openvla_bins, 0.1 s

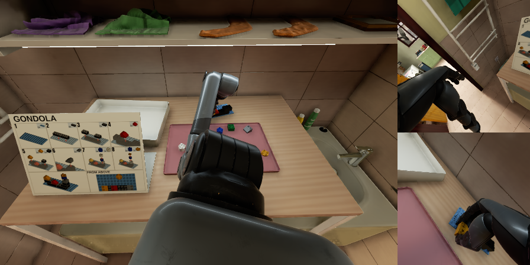R 58 -111 842, 0 72 70, -38 -64 66, 26, tips 17 25 123, 25 67 124, 6 67 124, -13 42 57. L -507 198 150, 0 71 70, 96 19 -19, 96, tips 17 13 122, 29 -106 123, 6 -107 125, -18 -107 121. Base. Head -75 45. Camera 595, 0 -71 -70

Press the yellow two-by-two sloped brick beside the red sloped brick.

125 122 135 128 130 130 29 128 128 128 128 128 128 128 128 128 128 128 128 128 128 128 128 128 128 255 128 128 128 128 128 128 128 128 128 128 128 128 128 128 128 128 128
